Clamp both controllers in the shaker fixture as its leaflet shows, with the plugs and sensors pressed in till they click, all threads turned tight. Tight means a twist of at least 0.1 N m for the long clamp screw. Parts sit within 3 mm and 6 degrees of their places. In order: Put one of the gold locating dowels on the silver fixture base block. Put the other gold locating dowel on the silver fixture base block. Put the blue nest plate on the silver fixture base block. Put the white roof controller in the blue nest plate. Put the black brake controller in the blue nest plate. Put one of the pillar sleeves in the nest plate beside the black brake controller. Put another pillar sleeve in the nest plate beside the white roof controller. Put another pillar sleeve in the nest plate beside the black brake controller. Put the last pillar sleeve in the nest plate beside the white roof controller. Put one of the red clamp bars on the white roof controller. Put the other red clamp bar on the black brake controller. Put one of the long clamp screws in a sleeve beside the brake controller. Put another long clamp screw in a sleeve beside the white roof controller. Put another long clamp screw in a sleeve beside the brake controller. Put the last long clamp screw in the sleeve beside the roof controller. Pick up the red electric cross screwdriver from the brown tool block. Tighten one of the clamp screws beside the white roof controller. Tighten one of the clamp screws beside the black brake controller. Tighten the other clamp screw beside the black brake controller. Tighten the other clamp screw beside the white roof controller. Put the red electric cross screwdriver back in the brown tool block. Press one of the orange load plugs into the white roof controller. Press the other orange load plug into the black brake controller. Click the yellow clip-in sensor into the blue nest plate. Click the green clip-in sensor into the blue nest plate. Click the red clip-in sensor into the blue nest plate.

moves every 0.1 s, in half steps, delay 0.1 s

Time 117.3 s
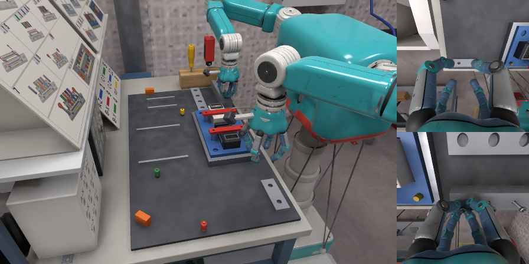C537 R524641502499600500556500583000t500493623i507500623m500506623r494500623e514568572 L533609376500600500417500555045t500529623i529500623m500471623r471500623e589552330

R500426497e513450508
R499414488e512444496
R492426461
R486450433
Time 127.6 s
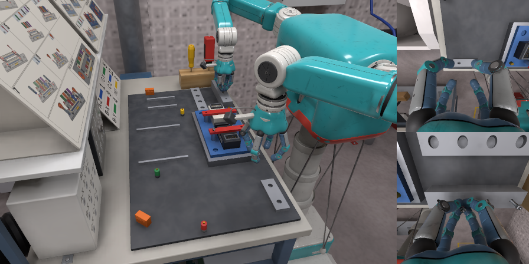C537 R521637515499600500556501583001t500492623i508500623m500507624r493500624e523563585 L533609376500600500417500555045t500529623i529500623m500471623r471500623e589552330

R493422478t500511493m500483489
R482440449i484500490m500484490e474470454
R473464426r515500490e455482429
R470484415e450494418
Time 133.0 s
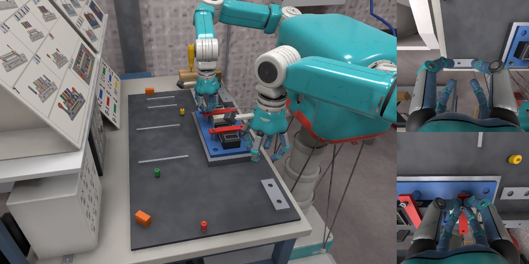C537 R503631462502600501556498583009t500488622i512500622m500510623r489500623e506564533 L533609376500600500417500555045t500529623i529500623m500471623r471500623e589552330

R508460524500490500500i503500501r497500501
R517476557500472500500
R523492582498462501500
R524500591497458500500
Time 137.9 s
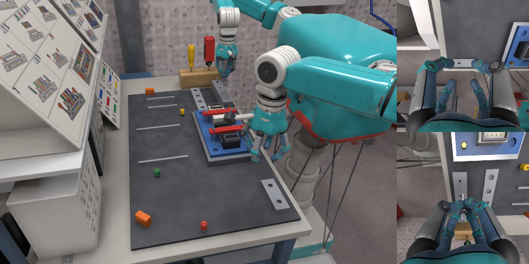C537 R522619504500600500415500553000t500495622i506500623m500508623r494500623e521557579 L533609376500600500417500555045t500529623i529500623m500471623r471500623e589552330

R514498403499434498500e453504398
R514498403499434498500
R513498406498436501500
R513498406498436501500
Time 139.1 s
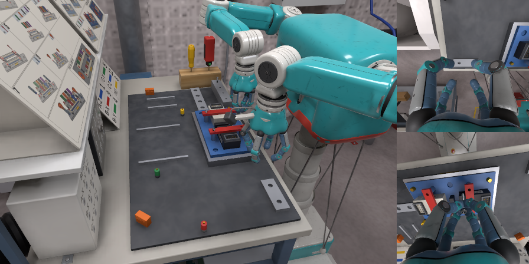C537 R530620443500600500437500422000t500495622i507500623m500508623r494500623e509563514 L533609376500600500417500555045t500529623i529500623m500471623r471500623e589552330

R502498486497490500500i483501489r517501489
R502498499498498501500i483501489r517501489
Ri483502489r517502489
Rt500509495i483502489r518502489
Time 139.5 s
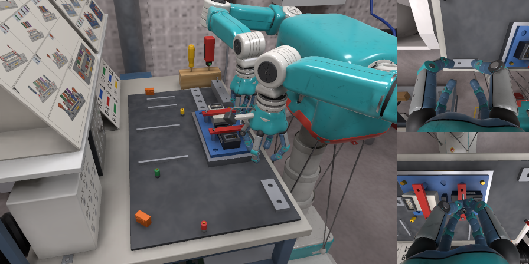C537 R530620440500600499444500417000t500495623i507500623m500507623r494500623e510564510 L533609376500600500417500555045t500529623i529500623m500471623r471500623e589552330

R503498500498500501500i483502489r518502489
R505500504497500502500i483502489r518502489
R506500508496500501500i483502489r518502489
R506500508494500502500i483502489r518502489
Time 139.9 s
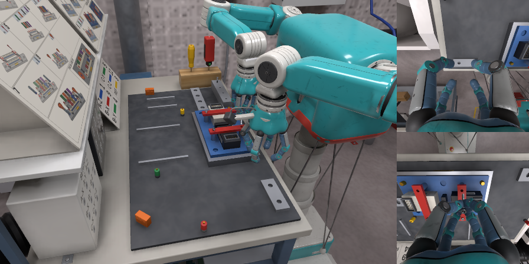C537 R531620440499600498444498417000t500495623i506500623m500507623r494500624e510564510 L533609376500600500417500555045t500529623i529500623m500471623r471500623e589552330

R506502505i483502489r518502489
R504506502i483502489r518502488
R502508499i483502489r518502488
R502508499i483502489r518502488
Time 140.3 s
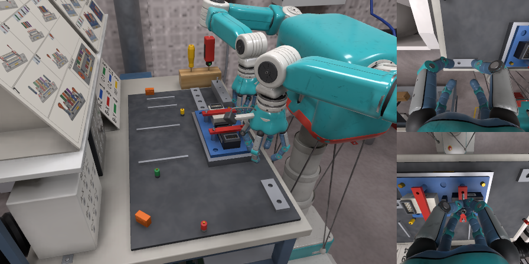C537 R531621441499600496444496417000t500495623i506500623m500507623r494500624e509564512 L533609376500600500417500555045t500529623i529500623m500471623r471500623e589552330

R501508502i483502489r518502488
R501506502i483502489r518502488
R503506500i483502489r518502488
R504506499i483502489r518502488
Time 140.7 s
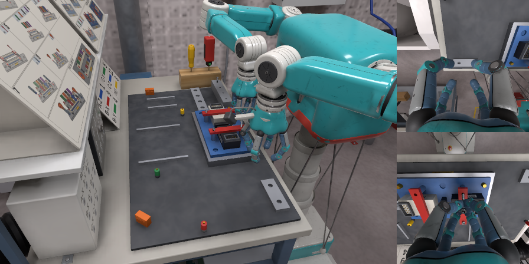C537 R531623441499600496444496417000t500495623i507500623m500507623r494500624e509565512 L533609376500600500417500555045t500529623i529500623m500471623r471500623e589552330

R504506499i483502489r518502488
R503506500i483502489r518502488
R501506502i483502489r518502488
R501506502i483502489r518502488
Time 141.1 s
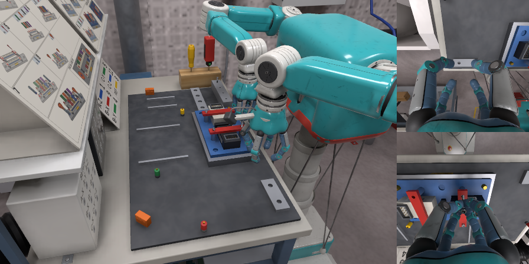C537 R532626441499600496444496417000t500495623i507500623m500507623r494500624e509567512 L533609376500600500417500555045t500529623i529500623m500471623r471500623e589552330

R503506500i483502489r518502488
R502506499i483502489r518502489
R502508499i483502489r518502489
R501508502i483502489r518502488
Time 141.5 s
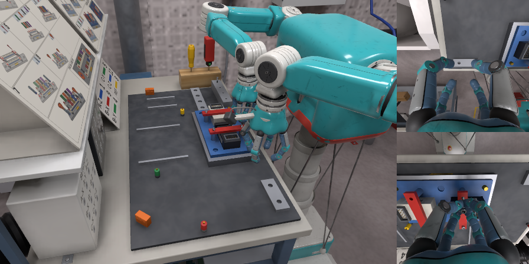C537 R532628441499600496444496417000t500495623i506500623m500507623r494500624e509568512 L533609376500600500417500555045t500529623i529500623m500471623r471500623e589552330

R501508502i483502489r518502488
R500508500t500508495i483502489r518502488
R502508499i483502489r518503488
R503506500i483503489r518503488
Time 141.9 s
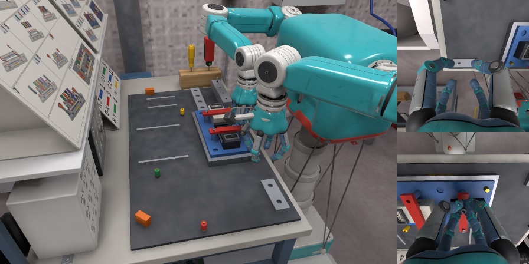C537 R532630441499600496444496417000t500495623i507500623m500507623r494500624e509569512 L533609376500600500417500555045t500529623i529500623m500471623r471500623e589552330

R503506500i483503489r518503488
R503508500i483503489r518503489
R502506499i483503489r518503489
Ri483503489r518503489
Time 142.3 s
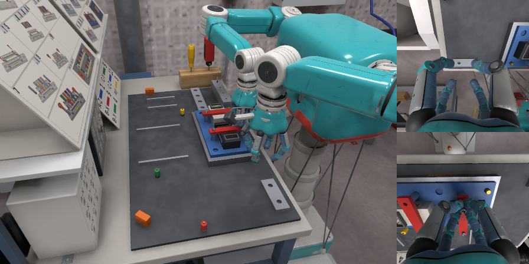C537 R532632441499600496444496417000t500495623i507500623m500507623r494500624e509570511 L533609376500600500417500555045t500529623i529500623m500471623r471500623e589552330

Ri483503489r518503488
Ri483503489r518503488
Ri483503489r518503488
Rt500504498i491501495m500490495r509501495
R501496502t500499500i499500500m500499500r500500501
R501494502t500498500i501500500m500501500r499500500
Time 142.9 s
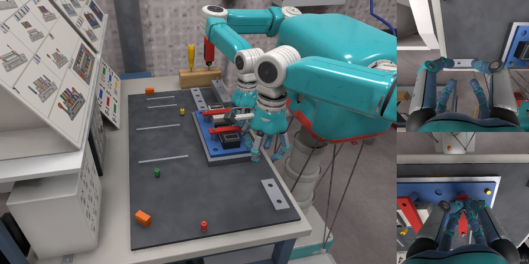C537 R532632441499600496444496417000t500494623i507500623m500507623r494500624e509571511 L533609376500600500417500555045t500529623i529500623m500471623r471500623e589552330

Rt500498500i503500500m500503500r498500500
R503494500t500497499i504500499m500504499r497500499
Rt500493500i508500499m500508499r491500499
R501482504t500492500i508500500r490500499
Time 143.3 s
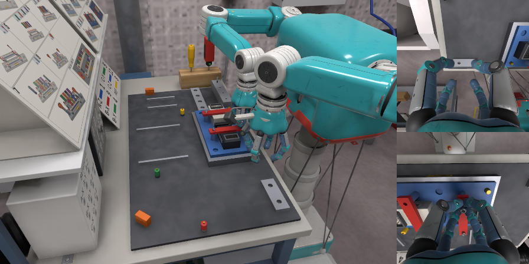C537 R532632441499600496444496417004t500492623i509500624m500510623r492500624e509570511 L533609376500600500417500555045t500529623i529500623m500471623r471500623e589552330

R500460510500502500500m500505500r493500499
R496458532500510500500t500496500r496500500
R491478569500522500500r499500500
R488494595502530499500
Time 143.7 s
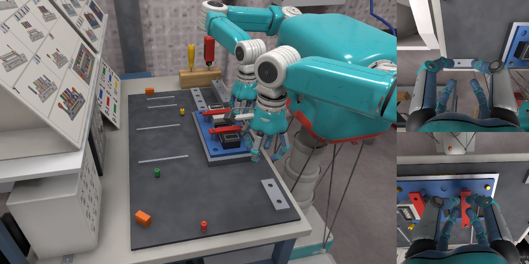C537 R531626442498600496443495418019t500484623i517500623m500516623r484500623e508567515 L533609376500600500417500555045t500529623i529500623m500471623r471500623e589552330

R486500607502532499500
R486502607502532499500
R488502603502532499500
R487502604502532499500e512490605
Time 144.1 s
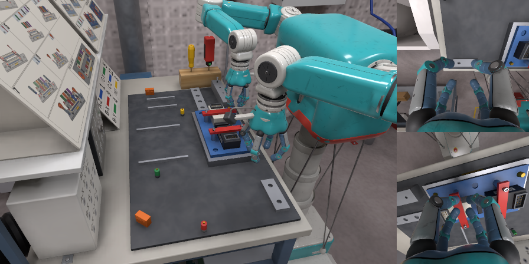C537 R528626466498600496424496435021t500483623i517500624m500517623r483500623e506566537 L533609376500600500417500555045t500529623i529500623m500471623r471500623e589552330

R485500605502532499500
R487500604502532499500
R485502602502530499500
R485502602502530499500
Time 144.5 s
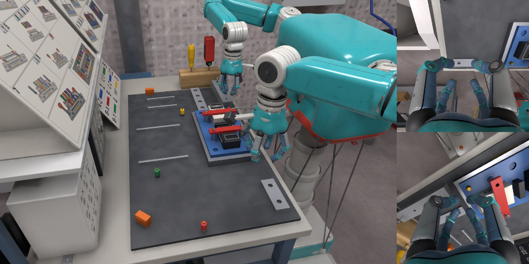C537 R524626489498600497410497456021t500483623i517500624m500517623r483500623e510564561 L533609376500600500417500555045t500529623i529500623m500471623r471500623e589552330

R487500604502532499500
R487500604502532499500
R487502604503532498500
R485502602503530498500e587482582
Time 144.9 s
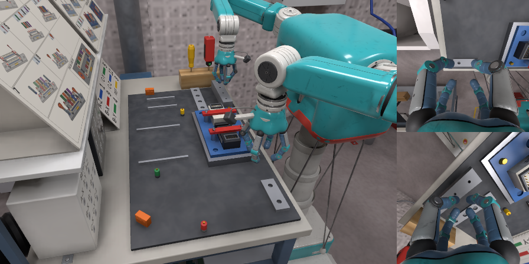C537 R521627512499600498402498478021t500483623i517500624m500517623r483500623e524564585 L533609376500600500417500555045t500529623i529500623m500471623r471500623e589552330

R488500598502530499500
R489500587500526500500
R492500568502520499500
R495498541502512499500
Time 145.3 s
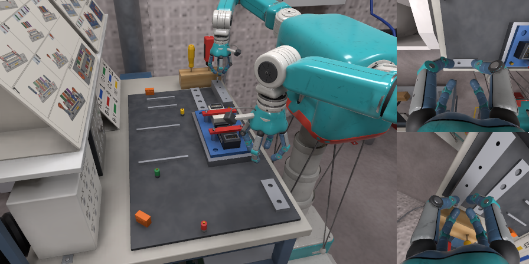C537 R518628532500600499400500499021t500483623i517500624m500517623r483500623e543560601 L533609376500600500417500555045t500529623i529500623m500471623r471500623e589552330

R497498517
R500498503501502502500
hold
hold
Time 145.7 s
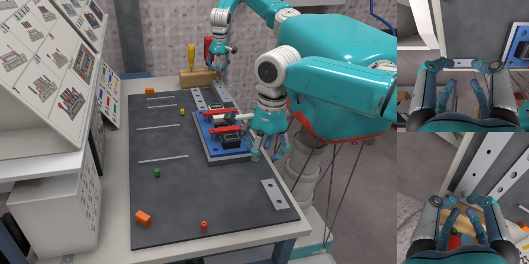C537 R517628539500600499400500506021t500483623i517500624m500517623r483500623e548560604 L533609376500600500417500555045t500529623i529500623m500471623r471500623e589552330

R500516500
R501534502
R501540502
R500536500
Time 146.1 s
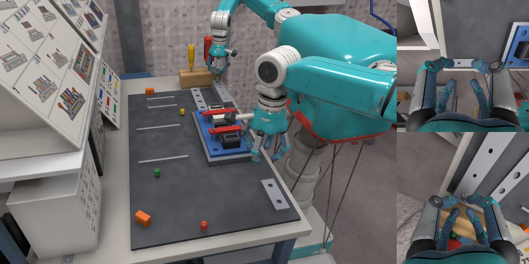C537 R517632539499600500400499507021t500483623i517500624m500517623r483500623e547561604 L533609376500600500417500555045t500529623i529500623m500471623r471500623e589552330

R502532499
R503528500
R501516502
hold
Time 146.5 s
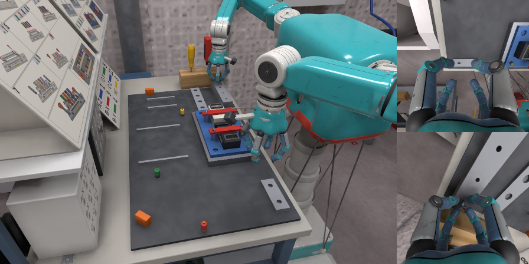C537 R517639539499600500400499507021t500483623i517500624m500517623r483500623e545564603 L533609376500600500417500555045t500529623i529500623m500471623r471500623e589552330

hold
hold
Rt500504500i494500499m500496500r505500500
hold
Rt500504500m500496500
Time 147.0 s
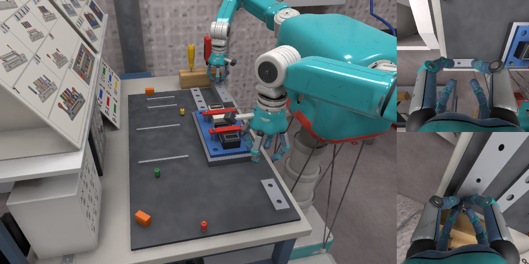C537 R517641540499600500400499507018t500484623i515500623m500515623r485500623e545565603 L533609376500600500417500555045t500529623i529500623m500471623r471500623e589552330

Rt500504500i495500500m500496500r505500500
Rt500504500i496500500m500496500r505500500
Rt500504500i496500500m500496500r505500500
Rt500504500i495500500m500495500r505500500
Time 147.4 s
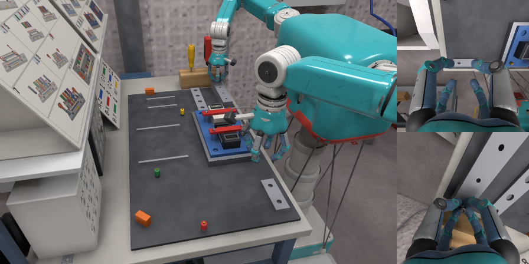C537 R517641540499600500400499507008t500489623i510500623m500511623r490500623e545565603 L533609376500600500417500555045t500529623i529500623m500471623r471500623e589552330

Rt500504500i495500500m500495500r505500500
Rt500505500i495500500m500495500r506500500
Ri500500499m500499499r501500499
Rt500504497i492500495m500493496r508500495
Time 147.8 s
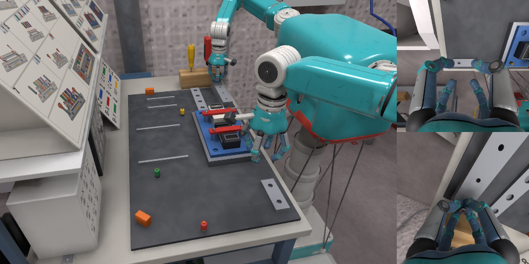C537 R517641540499600500400499507002t500492624i508500624m500508624r492500625e545565603 L533609376500600500417500555045t500529623i529500623m500471623r471500623e589552330

Rt500507494i485500490m500486491r514500490
Rt500510492i481500488m500482488r519500488
Rt500510494i482500489m500483490r517500489
R502484499m500484490
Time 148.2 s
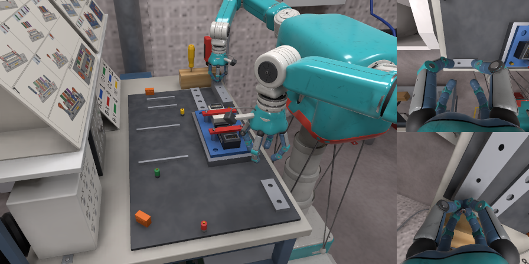C537 R517641540499600500400499507000t500494622i507500623m500507623r494500623e545565603 L533609376500600500417500555045t500529623i529500623m500471623r471500623e589552330

R502460499i483500490
R500434497
R502414493
R504418472500490500500
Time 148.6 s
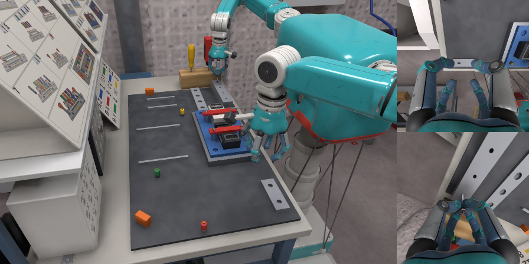C537 R517630539499600500400499507000t500494622i507500623m500507623r494500623e547562603 L533609376500600500417500555045t500529623i529500623m500471623r471500623e589552330

R507442438500472500500e450484465
R508468412500460500500
R510486401502458499500
R512496397500458500500
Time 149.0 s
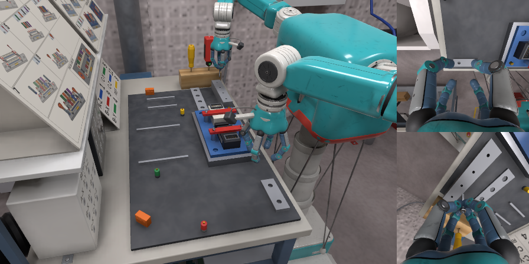C537 R518620527499600500401499489000t500494622i507500623m500507623r494500623e538558597 L533609376500600500417500555045t500529623i529500623m500471623r471500623e589552330

R512498397500458500500
R513498399499458498500e426502403
R513498399499458498500
R513498399498458501500
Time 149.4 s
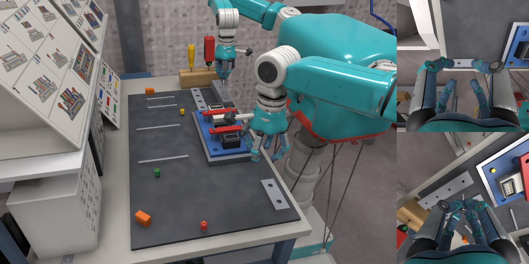C537 R521620501500600500411500454000t500494622i507500623m500507623r494500623e518560576 L533609376500600500417500555045t500529623i529500623m500471623r471500623e589552330

R513498399498458501500
R512498402500458500500
R512498405500460500500
R510498416498466501500e486502413
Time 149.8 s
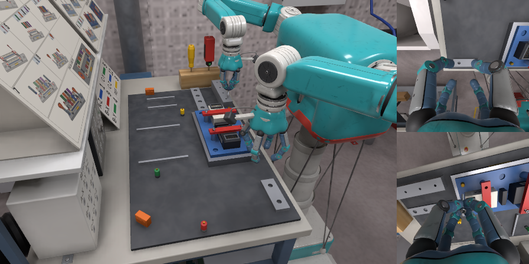C537 R523620479500600500431500428000t500494622i507500623m500507623r494500623e508562552 L533609376500600500417500555045t500529623i529500623m500471623r471500623e589552330

R508498437498472501500e494500435
R507498462500482500500e498502460
R504498485e498504484
hold
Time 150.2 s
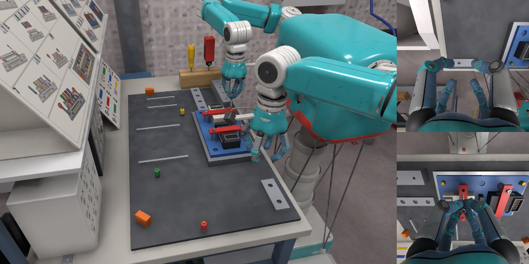C537 R525620467500600500445500417000t500494622i507500623m500507623r494500623e506562537 L533609376500600500417500555045t500529623i529500623m500471623r471500623e589552330

Ri482500489m501485490r516500490
R503498500498500501500
hold
hold
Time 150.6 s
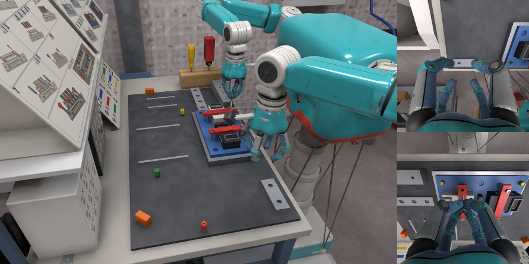C537 R525620467500600500445500417000t500494622i506500623m500507623r494500623e506563537 L533609376500600500417500555045t500529623i529500623m500471623r471500623e589552330

hold
R505498504498500501500
R508500504497500502500
R508500504495500504500
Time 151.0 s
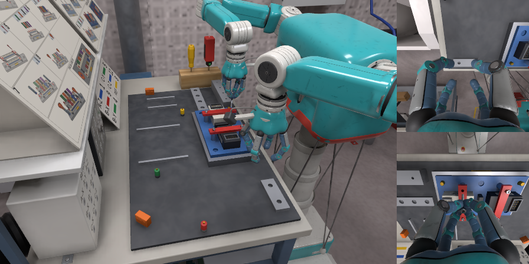C537 R525620467499600499445499417000t500494622i506500623m500507623r494500623e506563537 L533609376500600500417500555045t500529623i529500623m500471623r471500623e589552330

R507502502
R504506502
R503508500
R502508499
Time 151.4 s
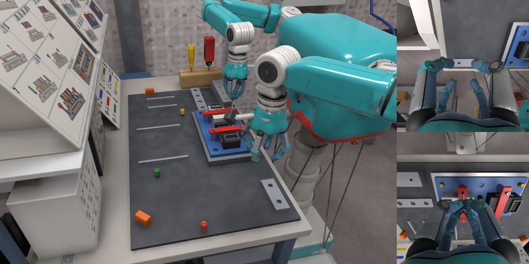C537 R526622468498600497445496417000t500494622i506500623m500507623r494500623e506563538 L533609376500600500417500555045t500529623i529500623m500471623r471500623e589552330

R503508500
R501508502
R501506502
R503506500
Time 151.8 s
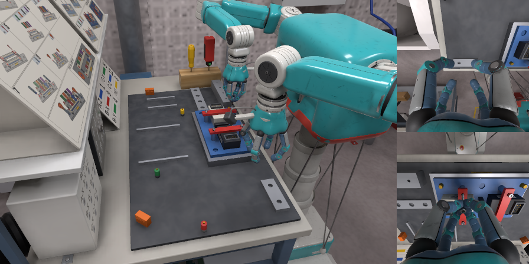C537 R526624468498600497445496417000t500494622i506500623m500507623r494500623e506565538 L533609376500600500417500555045t500529623i529500623m500471623r471500623e589552330

R504506499
R503506500
R503506500m501485491
R503506500
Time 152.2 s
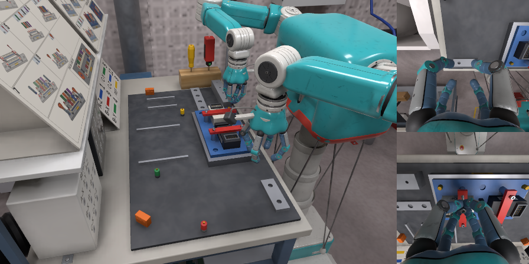C537 R526626468498600497445496417000t500494622i506500623m500507623r494500623e506566538 L533609376500600500417500555045t500529623i529500623m500471623r471500623e589552330

R502506499
R500506500
R500508500
R501508502
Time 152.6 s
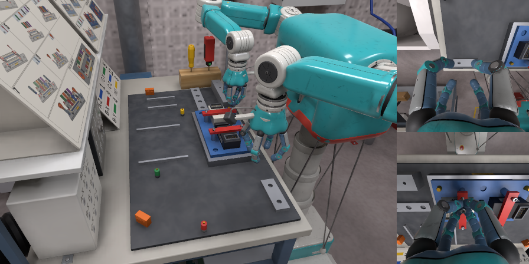C537 R526628467498600497445496417000t500494622i506500623m500507623r494500623e505567538 L533609376500600500417500555045t500529623i529500623m500471623r471500623e589552330

R503506500
R503506500
R500508500
R500508500
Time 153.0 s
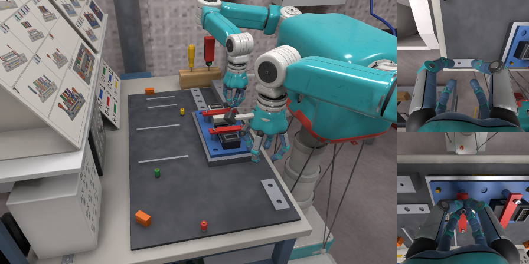C537 R526630467498600497445496417000t500494622i506500623m500507623r494500623e505568538 L533609376500600500417500555045t500529623i529500623m500471623r471500623e589552330

R500508500
R503506500i482500488m501485491
R503504500m501485491
Rm501485491
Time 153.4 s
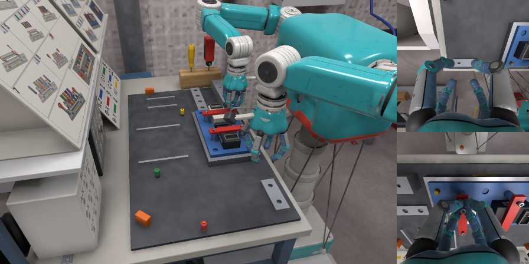C537 R526632467498600497445496417000t500494622i506500623m500507623r494500623e505570537 L533609376500600500417500555045t500529623i529500623m500471623r471500623e589552330

Rm501485490
Rm501485490
Rm501485490
Rt500505497i491500495m501492496r508500496
Rt500501500i499500500m500500501r501500500
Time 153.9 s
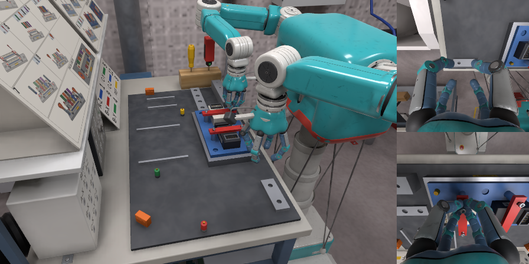C537 R526632467498600497445496417000t500494622i506500623m500507622r494500623e505570537 L533609376500600500417500555045t500529623i529500623m500471623r471500623e589552330

R500494500t500498500i501500500m500502500r499500500
Rt500497500i503500500m500502500r498500500
R503494500t500496499i503500499m500503499r497500499
R503494500t500492500i509500499m500508499r491500499
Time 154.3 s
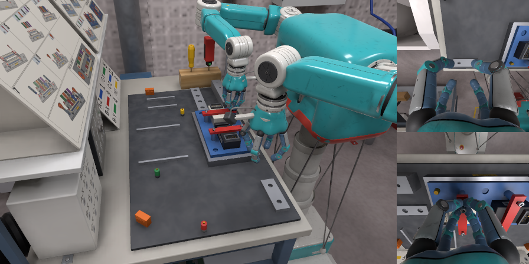C537 R526632467498600497445496417004t500491623i508500624m500509623r492500624e505570537 L533609376500600500417500555045t500529623i529500623m500471623r471500623e589552330

R501482504t500484501i516500500m500516500r483500500
R498464511500502500500t500478501i523500500m500523500r477500500
R495454534500508500500t500482500i520500500r480500500
R490454564500516500500i513500500m500513500e512468571
